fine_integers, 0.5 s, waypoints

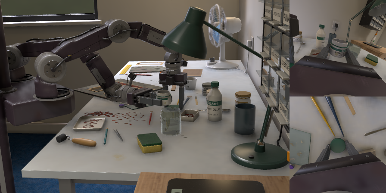R 553 -310 15, 0 0 -100, 44 -90 0, 57. L 424 -403 83, 26 -97 0, -97 -26 0, 58. Camera -511 -1544 501, 57 78 -26, 80 -60 -4
55280,-31049,1506,30590,7043,-15,5731,42405,-40257,8280,14007,-10751,13962,5819

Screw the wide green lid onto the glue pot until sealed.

55223,-31041,3509,30564,7040,78,4731,42401,-40244,8305,14001,-10748,13966,4816
